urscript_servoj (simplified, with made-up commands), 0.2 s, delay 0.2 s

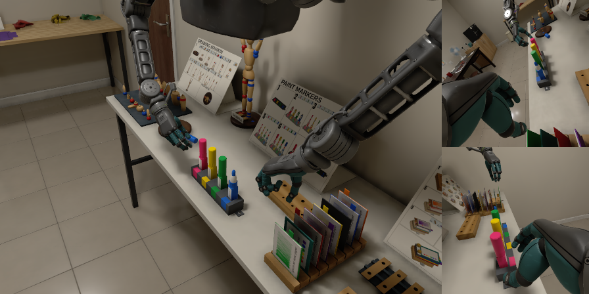R joints -21 62 -55 112 97 -20 -47, 69 -138 938, -48 38 -79, 62 78 -1, 51, tips 15 14 124, 24 80 126, 6 79 125, -10 40 66. L joints 30 102 -101 130 -45 11 66, 140 330 1032, 1 0 -100, -26 97 0, 40, tips 15 -19 125, 24 -74 126, 6 -74 125, -10 -40 66. Torso joints 631. Base. Camera 683 706 1585, -57 -62 -54, -74 67 1
right: servoj([-0.3615, 1.0785, -0.9569, 1.9601, 1.6945, -0.3478, -0.8278])
right: rq_move(121)
right: set_thumb([0.015, 0.014, 0.124])
right: set_index([0.024, 0.080, 0.126])
right: set_middle([0.006, 0.079, 0.125])
right: set_ring([-0.010, 0.040, 0.066])
left: servoj([0.5223, 1.7773, -1.7671, 2.2615, -0.7925, 0.1846, 1.1505])
left: rq_move(148)
left: set_thumb([0.015, -0.019, 0.125])
left: set_index([0.024, -0.074, 0.126])
left: set_middle([0.006, -0.074, 0.125])
left: set_ring([-0.010, -0.040, 0.066])
set_torso([0.631])
set_base([0.000, 0.000, 0.0000])

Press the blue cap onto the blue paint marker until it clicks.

right: servoj([-0.6050, 1.2053, -1.0594, 2.0097, 1.7004, 0.3335, -0.9843])
right: set_thumb([0.016, 0.013, 0.125])
left: servoj([0.5224, 1.7760, -1.7696, 2.2598, -0.7922, 0.1826, 1.1485])
left: set_thumb([0.016, -0.019, 0.125])
left: set_middle([0.007, -0.075, 0.125])
left: set_ring([-0.010, -0.040, 0.065])
set_base([0.000, 0.000, -0.0004])
